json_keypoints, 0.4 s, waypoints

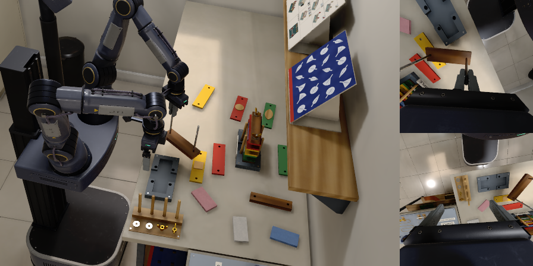R 392 -213 381, 0 0 -100, 0 100 0, 110. L 390 177 212, 0 0 -100, -86 51 0, 7. Base. Camera 593 -1168 1535, -4 69 -72, 97 19 13
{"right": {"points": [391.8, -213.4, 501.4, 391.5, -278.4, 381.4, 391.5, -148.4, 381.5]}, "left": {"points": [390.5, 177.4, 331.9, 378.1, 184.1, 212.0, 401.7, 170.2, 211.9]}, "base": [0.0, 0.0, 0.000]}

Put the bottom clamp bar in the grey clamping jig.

{"right": {"points": [391.5, -213.7, 501.4, 391.4, -278.6, 381.4, 391.4, -148.6, 381.4]}, "left": {"points": [389.8, 177.4, 333.0, 381.1, 181.9, 212.9, 398.6, 171.7, 213.0]}, "base": [-9.2, 27.0, -0.093]}
